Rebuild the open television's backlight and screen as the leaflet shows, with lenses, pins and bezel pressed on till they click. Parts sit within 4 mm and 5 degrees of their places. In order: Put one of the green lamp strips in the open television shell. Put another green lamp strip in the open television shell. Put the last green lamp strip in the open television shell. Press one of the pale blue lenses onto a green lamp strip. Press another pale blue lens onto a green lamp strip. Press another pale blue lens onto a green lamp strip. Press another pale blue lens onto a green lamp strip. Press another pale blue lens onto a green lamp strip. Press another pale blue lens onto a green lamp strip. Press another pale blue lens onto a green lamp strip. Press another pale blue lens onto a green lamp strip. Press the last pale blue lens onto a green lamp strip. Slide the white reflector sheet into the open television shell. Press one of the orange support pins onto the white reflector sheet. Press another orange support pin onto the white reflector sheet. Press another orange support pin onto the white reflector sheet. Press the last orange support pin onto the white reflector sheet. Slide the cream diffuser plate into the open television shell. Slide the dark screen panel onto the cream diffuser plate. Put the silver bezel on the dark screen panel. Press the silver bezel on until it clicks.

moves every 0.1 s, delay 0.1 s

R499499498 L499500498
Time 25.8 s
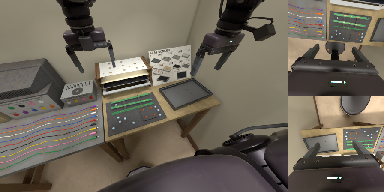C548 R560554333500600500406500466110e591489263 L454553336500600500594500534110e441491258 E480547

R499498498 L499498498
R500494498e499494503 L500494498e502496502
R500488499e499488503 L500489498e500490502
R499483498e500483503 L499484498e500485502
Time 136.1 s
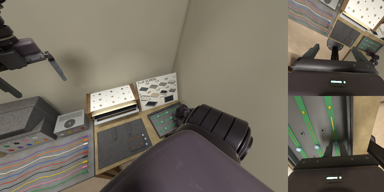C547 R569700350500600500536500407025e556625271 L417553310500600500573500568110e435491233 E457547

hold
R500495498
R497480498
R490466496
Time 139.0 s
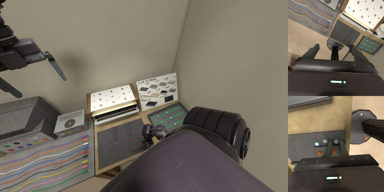C547 R506695309500600500535500406025e569618253 L417553310500600500573500568110e435491234 E457547

R500513499
R500511499500500500500
R499506499
hold
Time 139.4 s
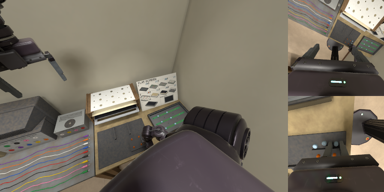C547 R505701309500600500535500406025e570618256 L417553310500600500573500568110e435491234 E457547

hold
R500499498500500500476
hold
hold
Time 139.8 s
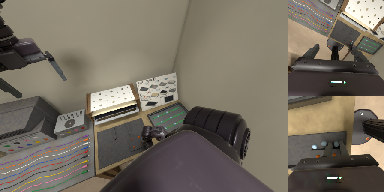C547 R505701309500600500535500406025e570618256 L417553310500600500573500568110e435491234 E457547

hold
hold
hold
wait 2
R501482500
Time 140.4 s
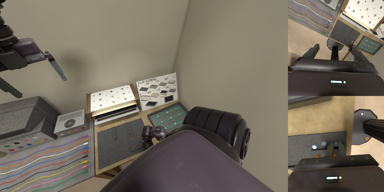C547 R505701309500600500535500406015e570618256 L417553310500600500573500568110e435491234 E457547

R504465503
R514469516
R526481529
R532492535
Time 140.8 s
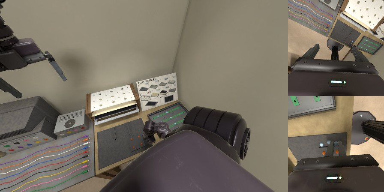C547 R512689317499600500535500407015e557620245 L417553310500600500573500568110e435491234 E457547

R534498538
R535499539
R535499538
R535499538
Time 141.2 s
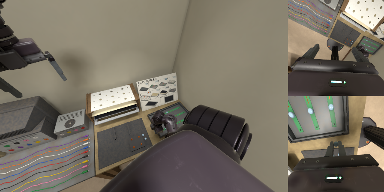C547 R527689333499600499535500407015e541625251 L417553310500600500573500568110e435491233 E457547

R535499538
R535498538
R535498538
R535498539
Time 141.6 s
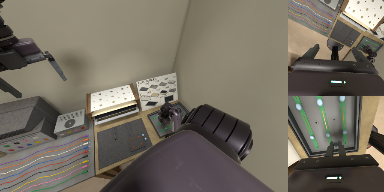C547 R542689351499600500535500407015e538627268 L417553310500600500573500568110e435491233 E457547

R535498538
R534498537
R534498537e523493537
R534498538e525489537
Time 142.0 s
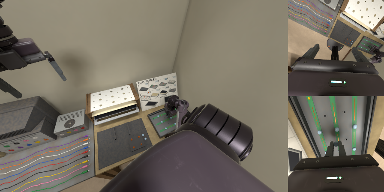C547 R557689368499600499535500406015e545626285 L417553310500600500573500568110e435491233 E457547

R534499537
R534499538
R533500536
R525508528
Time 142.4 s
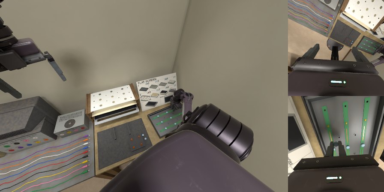C547 R572689385499600499535500406015e558617303 L417553310500600500573500568110e434491233 E457547

R517515518
R508511508
R502502500
hold
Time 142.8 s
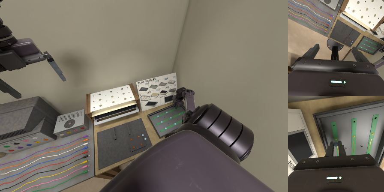C547 R577694390500600500535500406015e562612308 L417553310500600500573500568110e434491232 E457547

hold
hold
hold
R500499499
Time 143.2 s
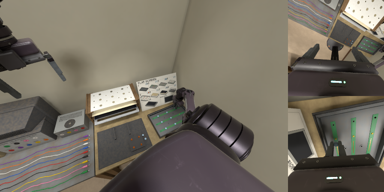C547 R577694390500600500535500406015e562613309 L417553310500600500573500568110e434491233 E457547

hold
hold
hold
hold
hold
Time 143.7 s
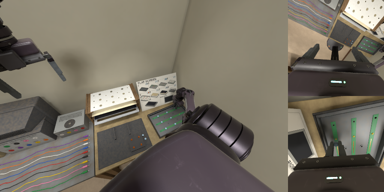C547 R577694390500600500535500406015e562612309 L417553310500600500573500568110e434491232 E457547

hold
R500498498
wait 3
R502505499
R505511500
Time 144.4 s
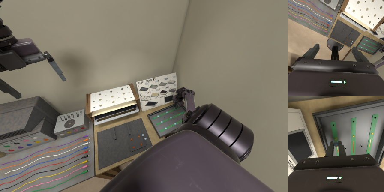C547 R577694390500600500535500406015e562612309 L417553310500600500573500568110e434491232 E457547

R505510500
R502507500
R500506499
R500505498
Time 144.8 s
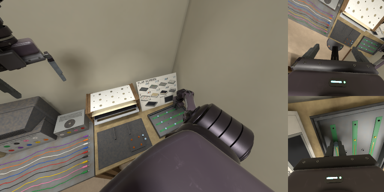C547 R578699390500600500535500406015e563610311 L417553310500600500573500568110e434491232 E457547

R500506497
R499510497
hold
R499510497
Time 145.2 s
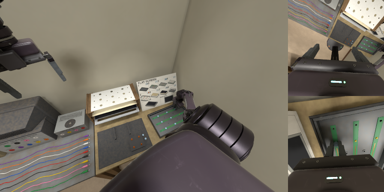C547 R579700392500600501535501406015e564609314 L417553310500600500573500568110e435491235 E457547

R500509497499500500500
hold
hold
R499504497
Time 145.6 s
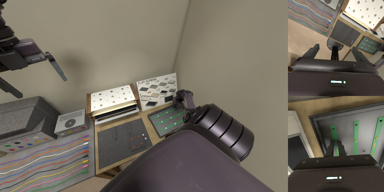C547 R579700392500600500536500407015e564609314 L417553310500600500573500568110e435491235 E457547

R499500498500500500510
R499499498
hold
hold
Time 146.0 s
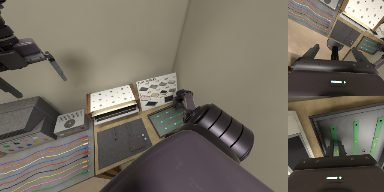C547 R578700391500600500536500407015e563610312 L417553310500600500573500568110e434491233 E457547

hold
hold
R500495498
R497479496
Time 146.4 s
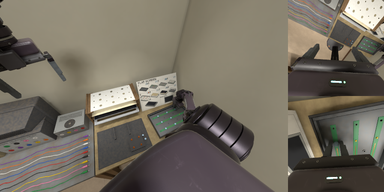C547 R578700390500600500536500407025e563610311 L417553310500600500573500568110e434491232 E457547

R492465491e492513485
R480472479500498500500e482521475
R467486466500496500500e475525468
R460494460500496500500
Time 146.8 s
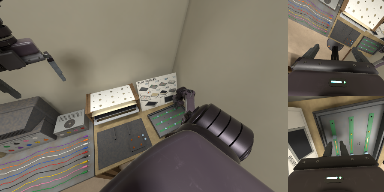C547 R572689385500600500537500407025e556619299 L417553310500600500573500568110e434491232 E457547

R459498460499496500500
R459500460499496501500
R459500460500496501500
R460500460500496500500
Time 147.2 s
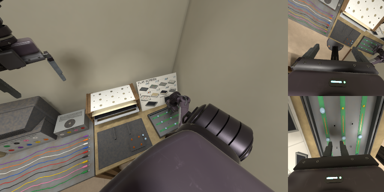C547 R555688368500600500543500410025e545626283 L417553310500600500573500568110e435491233 E457547

R460500460499496500500
R460500460499496500500
R459499461500495500500
R460499461500496501500
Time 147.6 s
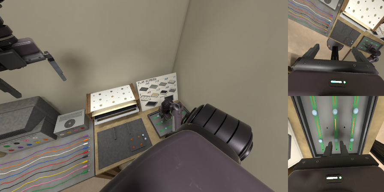C547 R537688351501600500548500413025e539627266 L417553310500600500573500568110e435491233 E457547

R460500461500496501500
R460500461500496500500
R461500461499496500500
R460500461499496501500
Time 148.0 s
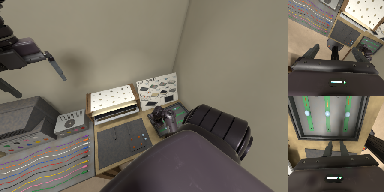C547 R519688334501600501554500416025e545625254 L417553310500600500573500568110e435491233 E457547

R461503463500496501500
R471513472500497500500
R482521481500498500500
R493516491
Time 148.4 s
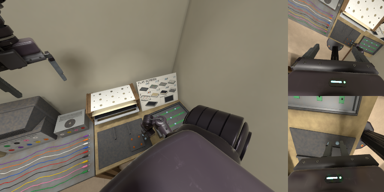C547 R505692321501600500558500419025e559623257 L417553310500600500573500568110e435491234 E457547

hold
R500500499
hold
hold
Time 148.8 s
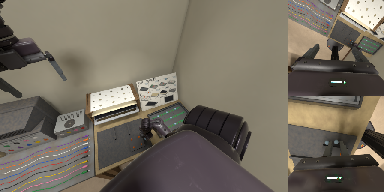C547 R503695319500600500558500419025e560623257 L417553310500600500573500568110e435491233 E457547

hold
hold
hold
hold
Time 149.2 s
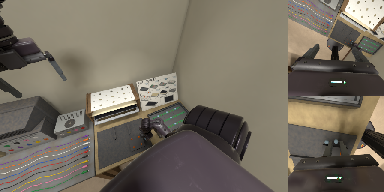C547 R503695319500600500558500419025e560623257 L417553310500600500573500568110e435491234 E457547

hold
R500500500
hold
hold
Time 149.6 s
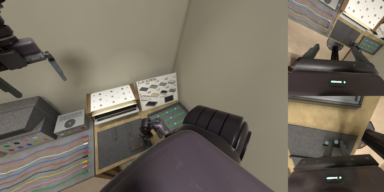C547 R504695320500600500558500419025e560623258 L417553310500600500573500568110e435491234 E457547

hold
R500505498
R499511497
R499513498
R500511499
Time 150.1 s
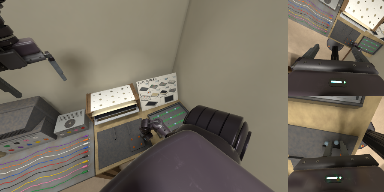C547 R503698319500600500558500419025e563622261 L417553310500600500573500568110e435491234 E457547

R500506499
hold
R500499498500500501476
hold
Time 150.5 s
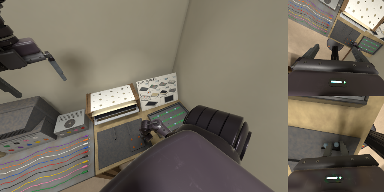C547 R503701319500600500558500419025e564622262 L417553310500600500573500568110e435491233 E457547

R500499499500500500500
hold
hold
hold
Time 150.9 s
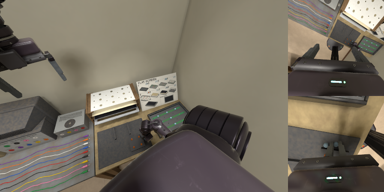C547 R503701319500600500558500419015e564622262 L417553310500600500573500568110e435491233 E457547

hold
hold
R500481499
R504464502
R519469512500502500500
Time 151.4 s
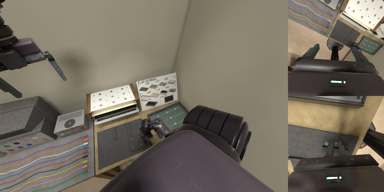C547 R504693320499600500558500419015e558623256 L417553310500600500573500568110e435491233 E457547

R534482522500503499500
R542492527500504499500
R544498530500504499500
R544500530500504500500
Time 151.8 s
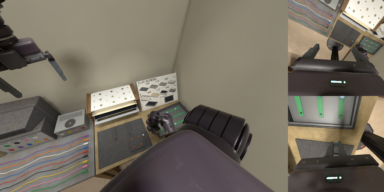C547 R521689332500600500554500416015e544625253 L417553310500600500573500568110e435491234 E457547

R544499529500504500500
R544498528501504499500
R544498529501504499500
R544498529500504499500
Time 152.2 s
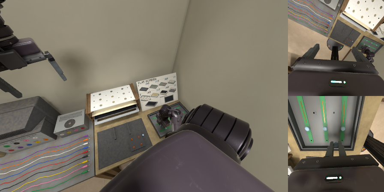C547 R540689345500600500549500413015e538627264 L417553310500600500573500568110e435491233 E457547

R544498530500504500500
R544499530501504500500
R544499529501504499500
R544498529501505499500
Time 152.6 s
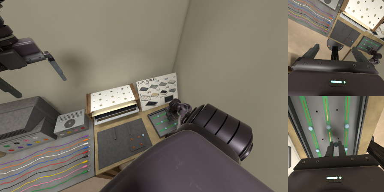C547 R559689358500600500543500410015e544627279 L417553310500600500573500568110e435491233 E457547

R543497529500504500500e526492530
R543498528500504500500
R541500527501504499500
R533509522501503499500
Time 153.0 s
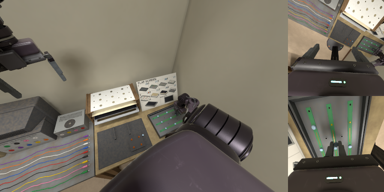C547 R578689371500600499537500407015e556622292 L417553310500600500573500568110e434491233 E457547

R522516514501502500500
R511511505
R502503500
R499499498
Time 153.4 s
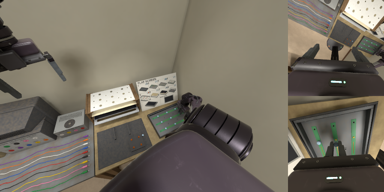C547 R584694375500600500535500406015e563619295 L417553310500600500573500568110e434491232 E457547

hold
hold
hold
hold
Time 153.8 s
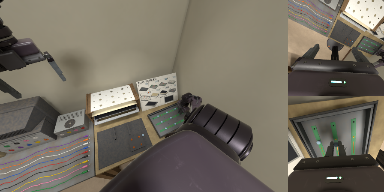C547 R584694375500600500535500406015e563619296 L417553310500600500573500568110e434491233 E457547

hold
hold
hold
hold
